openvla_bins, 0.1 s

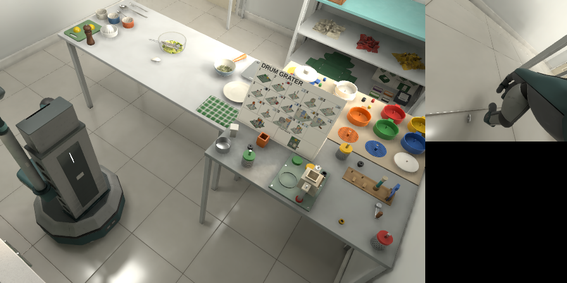R -1136 -51 2517, -7 63 78, -29 -76 58, 17, tips 17 25 107, 17 70 108, 6 43 74. Base. Camera 2150, 7 -63 -78

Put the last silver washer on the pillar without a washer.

127 132 133 128 128 128 45 128 128 128 128 128 128 128 128 128 128 128 128
